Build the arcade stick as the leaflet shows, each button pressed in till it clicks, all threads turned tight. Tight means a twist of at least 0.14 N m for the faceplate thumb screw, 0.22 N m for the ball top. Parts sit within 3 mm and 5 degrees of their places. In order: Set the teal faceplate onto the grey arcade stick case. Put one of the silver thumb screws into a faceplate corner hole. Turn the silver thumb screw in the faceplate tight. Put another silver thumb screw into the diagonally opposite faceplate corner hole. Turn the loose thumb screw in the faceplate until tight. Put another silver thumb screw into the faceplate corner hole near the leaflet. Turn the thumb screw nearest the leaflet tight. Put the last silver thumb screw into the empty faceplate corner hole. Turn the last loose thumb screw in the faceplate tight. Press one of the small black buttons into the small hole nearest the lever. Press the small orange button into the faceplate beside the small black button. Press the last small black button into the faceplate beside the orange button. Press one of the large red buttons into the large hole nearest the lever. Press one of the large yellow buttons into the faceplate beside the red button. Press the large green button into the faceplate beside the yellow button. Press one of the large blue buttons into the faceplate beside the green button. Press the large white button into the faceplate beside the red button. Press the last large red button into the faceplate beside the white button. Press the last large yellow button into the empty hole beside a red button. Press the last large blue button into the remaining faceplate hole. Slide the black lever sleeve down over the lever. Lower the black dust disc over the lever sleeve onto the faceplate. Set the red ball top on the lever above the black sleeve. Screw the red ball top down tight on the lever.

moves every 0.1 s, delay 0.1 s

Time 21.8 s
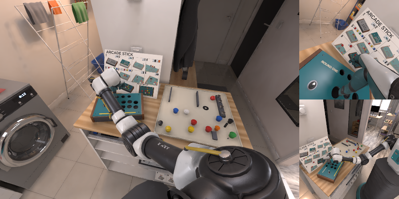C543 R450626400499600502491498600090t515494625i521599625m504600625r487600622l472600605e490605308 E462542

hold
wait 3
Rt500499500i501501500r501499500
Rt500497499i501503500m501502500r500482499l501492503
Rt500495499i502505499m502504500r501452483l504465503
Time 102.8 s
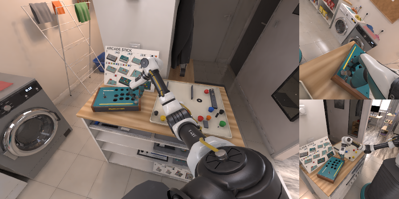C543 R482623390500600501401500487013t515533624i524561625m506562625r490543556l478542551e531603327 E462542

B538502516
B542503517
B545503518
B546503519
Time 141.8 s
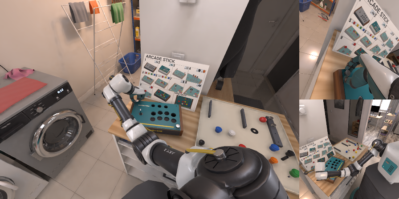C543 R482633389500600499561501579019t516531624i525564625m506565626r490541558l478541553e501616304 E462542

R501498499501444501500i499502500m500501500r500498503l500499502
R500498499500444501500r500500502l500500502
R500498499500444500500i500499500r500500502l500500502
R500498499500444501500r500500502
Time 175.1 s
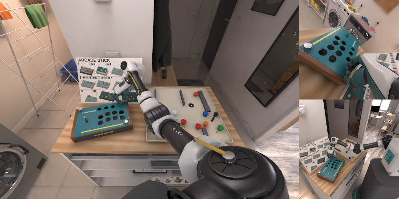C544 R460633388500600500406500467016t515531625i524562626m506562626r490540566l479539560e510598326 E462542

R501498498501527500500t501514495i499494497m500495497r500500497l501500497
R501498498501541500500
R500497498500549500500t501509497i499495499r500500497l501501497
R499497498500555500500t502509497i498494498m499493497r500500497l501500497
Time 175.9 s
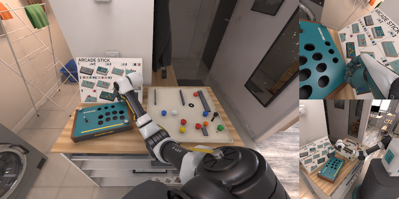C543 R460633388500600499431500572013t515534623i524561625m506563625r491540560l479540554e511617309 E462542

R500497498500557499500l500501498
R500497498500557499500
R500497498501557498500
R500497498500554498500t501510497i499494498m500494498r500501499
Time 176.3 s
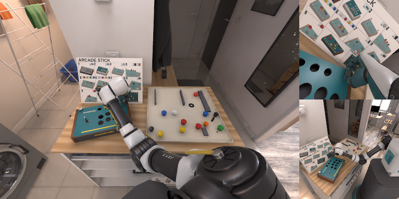C543 R460633388499600499500501600013t515534624i524562625m506563625r490541557l479541552e498617299 E462542

R500497498500536498500t500503499i500498499m500498499r500501500
R500497498500516499500t500499500i500501500m500501500r500500501
R501497498t500497500i500503500m500503500r500499501
Rt500496500i499504500m500505500
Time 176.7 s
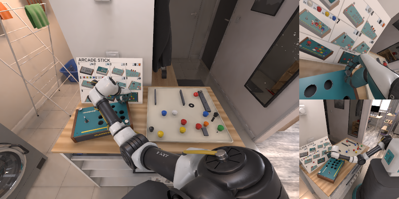C544 R460633388500600500541500591016t516532624i524563625m506563625r490541558l479541552e489611300 E462542

Rm500504500
Ri500502500m500502500
Rt500498500r500500502l500499502
Rt500498500l500499504
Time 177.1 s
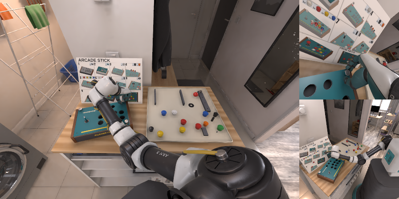C543 R460633388500600500541500591023t515529624i524567625m506568625r490540558l479541552e489611300 E462542

R500501499t500497500i500501500r500501505l500499503
R500503498r500500504l500499505
R500503498r500500504
Rl501500504
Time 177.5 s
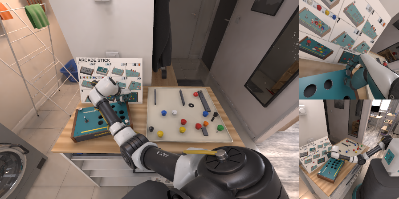C543 R460634388500600500541500591026t515526624i524568625m506567625r490541563l478539557e489611300 E462542

Rr500500502
Rt500499501m500501500r500500502
hold
R500499499500499500500
R500497499500497500500
R500496499500485500500
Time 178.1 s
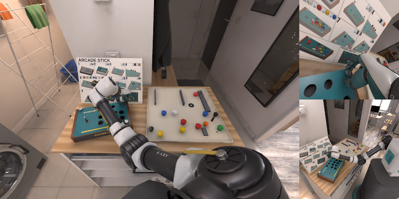C543 R460634388500600500541500591026t515527624i524568625m506568625r490540566l479539560e489611300 E462542

R500496498500466500500
R501497498500450500500
R502497498500444500500
R502497499500443501500
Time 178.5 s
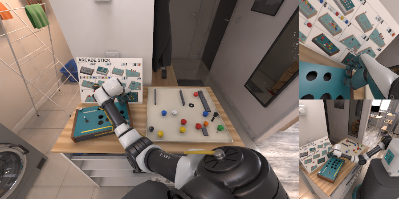C543 R460633388500600499503501600027t515526625i524568625m506568625r490540566l479539560e495616299 E462542

R501498500500443501500
R500498500500443501500
R499497499500442501500
R500497499500443501500
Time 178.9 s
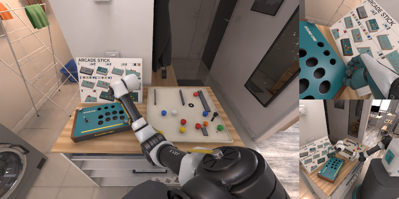C543 R460634388501600500432501573027t515526625i524568625m506568625r490540566l479539560e509618307 E462542

R500497500499443501500
R500497500499445501500t500506500i500496500m500496500
R500497500499449501500
R500497499499456501500i500496500m500496500
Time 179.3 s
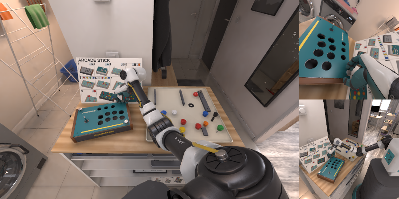C543 R460633388501600500400501506026t515526625i524567625m506568625r490540566l479539560e513607320 E462542

R500496498499473501500t500505499i500496500m500495500
R500497498500494501500t500503500i500496500
R501498498500518500500t499500500i500498500m500498500
R501498498500535500500t500507498m500498499r500500499l500500499
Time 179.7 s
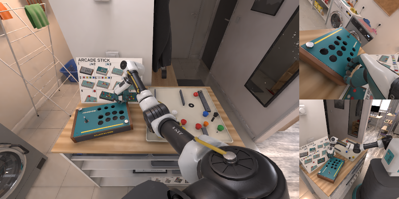C544 R460633388500600500406500467016t515531625i524562625m506563625r490540566l479539560e509597326 E462542

R501498498500546500500t501513495i499496498m499495497r500500497l500500497
R500498498501552500500t502517494i498494498m499492496
R499498498501555500500i498493497m499491496r500500497
R499498498501557500500i498492497m500490496r500500497l501501497
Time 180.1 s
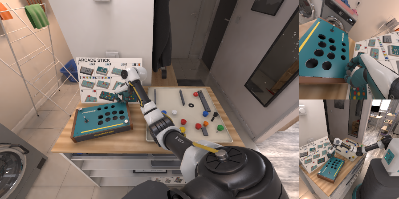C543 R460633388500600499403500522013t515535623i524562625m506564625r490540563l479539557e515611317 E462542

R499498498500557500500
R499497499500557499500i499492498r500500497
R499497499500558499500m500491497r500500497l500500498
R500497499501558498500
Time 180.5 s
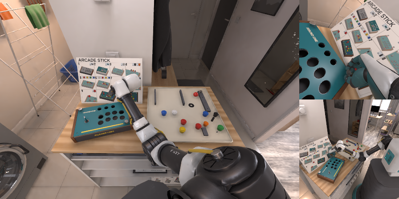C543 R460633388499600499445500584013t515535624i523562625m506563625r490540560l479540555e507618304 E462542

R500497498501557498500
R500498499500556499500r500501498l500501498
R500497499501545499500t500507498i499496499m500495498r500501499l500500499
Rt499500500i499500500m500500499r500500501l500500501
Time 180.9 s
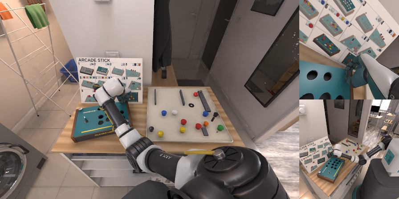C543 R460633388499600499520501598013t516534624i524562625m506563625r490540558l479540553e493614299 E462542

R501497498500493499500t500498500i500502500m500502500
R502498498499466500500t500496500i500505500m500504500
R502498498499450500500t500496500m500504500
R501498499500444500500t500497500i500503500
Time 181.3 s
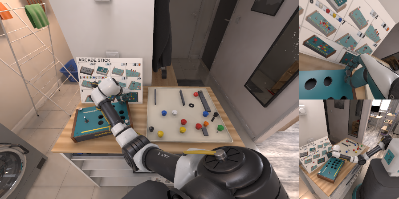C543 R460633388500600499521501598018t515532624i524564625m506565625r491540559l478540554e492614299 E462542

R500498499500443501500
R500499499500442501500t500498500r500500501l500499501
R500498499500442501500t500498500r500500502l500500502
R500498499500441501500t500497500r500498503l500500502
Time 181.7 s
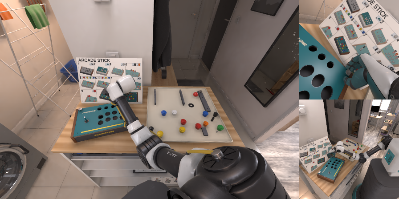C543 R460633388501600499449501586023t515529624i524567625m506568625r491540559l478540554e505618304 E462542

R500497499500442502500r500498503l500500502
R500498499499442502500r500500502
R499497499499444502500t500504500i500495500m500495500r499501504l501499504
R499497499500448501500
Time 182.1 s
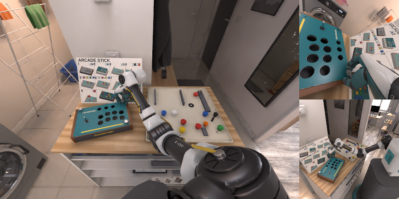C543 R460633388501600500403501525026t515526624i524567625m506568625r491539563l478540556e514611317 E462542

R499496499500456501500i500495500m500495500
R500496498500473501500t500503500i500495500m500495500r500501501
R500497498500494501500t500503501m500501500
R501498498500518500500m500501500
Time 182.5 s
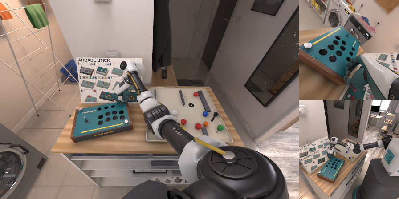C544 R460633388500600500406500467017t515530624i524562626m506563626r490540566l479539560e509597326 E462542

R501498498500535500500t500503499i499498499m500497499
R501499498500546500500t501508497i499495498m500493498r500500497l500500498
R500499498500552500500t501513495i498492497m499490497
R500499498500555500500t501513495i498491497m499490496r500500497l501500497
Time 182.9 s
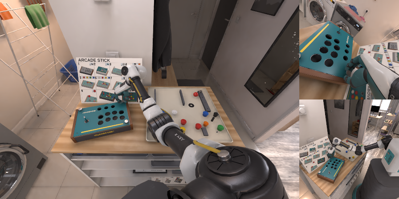C543 R460633388500600500400500505014t515533624i524561626m507564626r490540566l479539559e514607320 E462542

R500498498501557500500m499490496r500500497l501501497
R500498498501557499500r500500497
R500498499500557499500r500500497l500500498
R500498499500557499500r500500497l500500498
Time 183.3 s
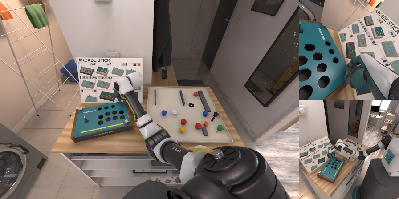C543 R460633388499600500430500572012t516534623i524560625m506563625r490540562l479540556e510618307 E462542

R501498498500557499500
R501498498500557498500t500512496r500501497l500501498
R501498498500558498500
R501497498501546498500
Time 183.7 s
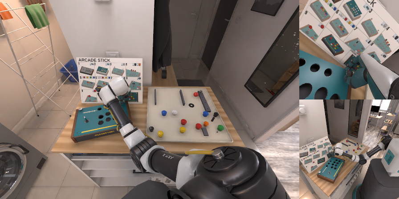C543 R460633388499600499500501600012t516534623i524560625m506562625r490540559l479540554e496616299 E462542

R501497497501525498500t499512496r500501499l500501498
R501497497500508499500
hold
Rr499501499
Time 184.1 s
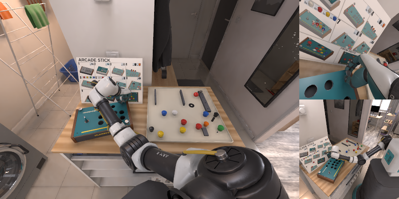C544 R460633388500600501541499591012t517534623i524560625m506562625r490541557l478541551e490612299 E462542

Rt499509497i499493498m500494497
R501497497499498499500t499503499i500498499m500498499r500501500
R501498497499493499500t500499500i500501500m500501500r501499501
R501498497499475500500t500497500i499503500m500503500
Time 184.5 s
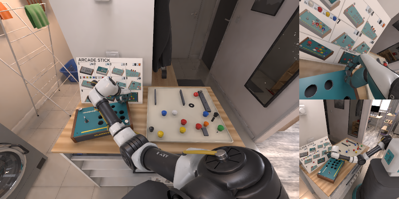C544 R460633388500600501540499592013t517533623i525561626m506563625r490542556l478542551e489612299 E462542

R502498498499457500500t500495500i499504500m500504500
R502498499499445500500
R501499499499442500500t500498500
R499499499500441500500m500501500
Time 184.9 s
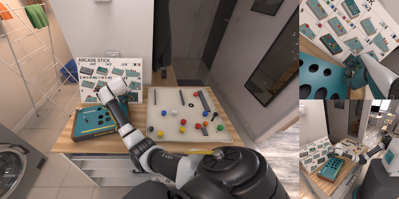C543 R460633388500600500485500599022t517529623i524566626m506567626r491541557l478541551e497617299 E462542

R499499499500441500500
R499498499500441501500
R500497499499442501500t499499501i500502500r500499502l500498502
R500497499499442501500r499499504l501498503
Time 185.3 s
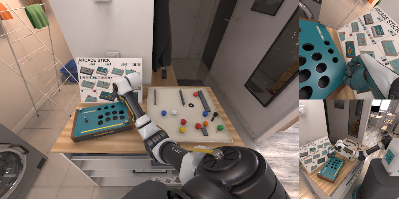C543 R460633388501600500420501560023t517529623i524566626m506567626r491541557l478541551e510617308 E462542

R500497499499442501500t498502501i500494500m500495500r499499509l501498508
R500497499499446502500t499504501i500494500
R500497499499450502500t499504500i500494500m500494500
R500497499500463501500m500499500
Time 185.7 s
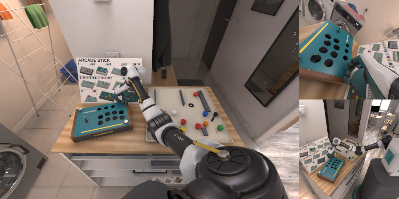C544 R460633388501600500400501490017t515530625i524562626m506564626r490540566l479539559e513605321 E462542

R500497498500482501500t500504499i500497499m500498499r500500499
R500497498500506500500t501510497i499494498m500495498r500500497l500500498
R501497498500527500500t502516494i498491497m500492496
R500497498500541500500r500500497l501500497
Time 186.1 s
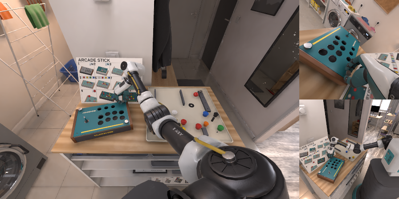C544 R460633388501600500403501475014t515533624i524561625m506562625r490540565l479539558e510598325 E462542

R500497497501549500500t502516495i498490497m500491496r500500497l501501497
R499497497501554500500t502515495
R499497498501557500500r500500497l500500498
R499497498500557500500r500500497l500500498
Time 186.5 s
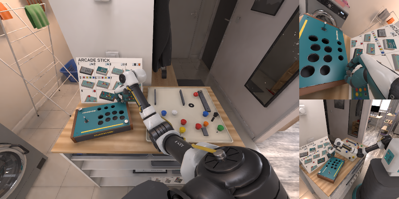C544 R460633388500600499408500540013t514534624i524560626m506562625r490540561l479540555e514612315 E462542

R500497498501558499500
R500497498501557499500r500501497l500501498
R500497498501557499500
R500497498500557499500
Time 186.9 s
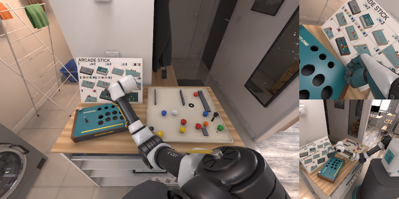C544 R460633388499600499463500593013t515534624i524561626m506562625r490540558l479540553e505619302 E462542

R500497498500558498500r500501499l500501499
R499497498500554498500t502511497i499493498m499493498
R500496498501534498500t500504499i500497499m500498499
R500496497500508499500t500499500i500501500m500501500r500499500l500499501
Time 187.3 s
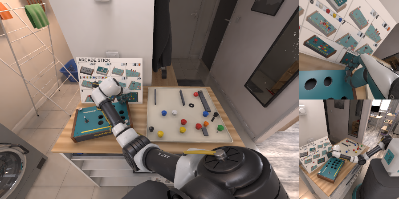C544 R460633388499600500535501594013t515533624i524561626m506562625r490541557l478541552e492613299 E462542

R501497497500479499500t500497500i499503500m500504500
R501498498499458500500t500495500i500505500m500505500
R501498499500446500500t500494500i499506499m500506499r500500503l501499503
R500498499500442500500i499505499m500502500r500499504l501499504
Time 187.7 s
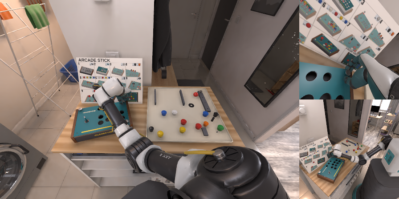C543 R460633388500600499504501600021t515530624i524566626m506567625r490540557l478540552e494615299 E462542

R500498499500441500500i499502499r500500507l500499503
R500499499500441500500l500500502
R500498499500441501500l500500502
R500498499500442501500r500500502
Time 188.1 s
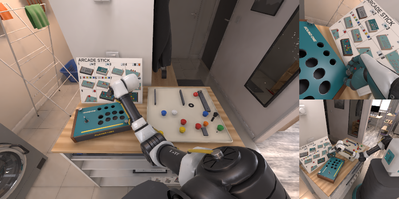C543 R460633388501600500432501574027t515526624i523569625m506568625r490540564l478539556e507618305 E462542

R500497499499443501500l500500502
R500498499499443501500t500503501i501496501m500495500r500500501l500500502
R499497500499446501500i501491501
R499497500500451502500t500504500i500494500m500495500
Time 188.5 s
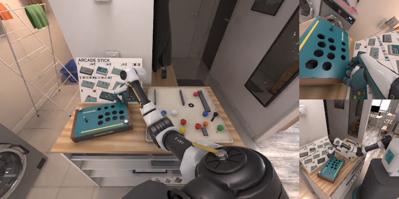C543 R460633388501600500400501506024t515527624i524567626m506566626r490540566l478539559e514609318 E462542

R499497498500464501500t500505500i500494500m500500499
R500497498t500502499i499497499m500499499
R500497498500506500500t500507498i499495499m500497499r500500499l501500499
R501497498500527500500t501511496i499494497m500494498r500500497l501500497
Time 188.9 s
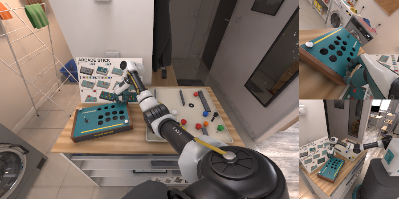C544 R460633388500600500406500467016t515531624i524561626m506563625r490540566l478539559e509597326 E462542

R501498498500541500500t500507498i499496498m500497499
R500498498500550500500t501507498i499495498m500496498r500500497
R500498498500554500500t502508498i499494498m500494498r500500497l501500498
R500498497501557500500t502510497i499493498l501501498
